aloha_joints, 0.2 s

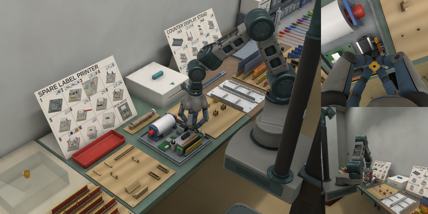R joints 70 -109 21 118 -1 41 -161, 380 63 77, -1 0 -100, -94 -35 1, 20, tips 0 -19 157, 19 0 157, 0 19 157, -20 0 156. Torso joints 578. Base. Camera -374 1217 1130, 51 -64 -58, -77 -64 2
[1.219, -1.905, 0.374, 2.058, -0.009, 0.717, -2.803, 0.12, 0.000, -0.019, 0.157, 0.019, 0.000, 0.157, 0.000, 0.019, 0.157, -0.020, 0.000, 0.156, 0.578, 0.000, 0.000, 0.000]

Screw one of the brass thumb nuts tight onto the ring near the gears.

[1.230, -1.913, 0.377, 2.054, -0.012, 0.714, -2.365, 0.03, 0.000, -0.005, 0.150, -0.004, -0.001, 0.145, 0.000, -0.003, 0.144, 0.000, -0.001, 0.146, 0.578, 0.000, 0.000, 0.000]
